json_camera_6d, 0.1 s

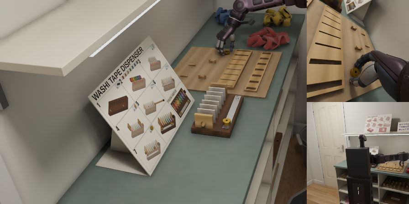R 330 -230 1718, 14 83 53, -88 35 -32, 34, tips 12 16 104, 20 62 106, 6 63 105, -8 33 55, -18 33 50. Base. Camera 785, -14 -84 -53
{"arm": {"position": [0.330, -0.230, 1.718], "rotation": [0.455, 0.424, -0.783, -0.879, 0.353, -0.320], "gripper": 0.034, "thumb": [0.012, 0.016, 0.104], "index": [0.020, 0.062, 0.106], "middle": [0.006, 0.063, 0.105], "ring": [-0.008, 0.033, 0.055], "little": [-0.018, 0.033, 0.050]}, "base": [0.000, 0.000, 0.000]}

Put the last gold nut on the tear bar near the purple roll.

{"arm": {"position": [0.329, -0.229, 1.719], "rotation": [0.455, 0.425, -0.783, -0.879, 0.353, -0.320], "gripper": 0.022, "thumb": [0.012, 0.026, 0.104], "index": [0.020, 0.056, 0.106], "middle": [0.006, 0.052, 0.105], "ring": [-0.008, 0.034, 0.055], "little": [-0.018, 0.033, 0.050]}, "base": [0.000, 0.000, 0.000]}
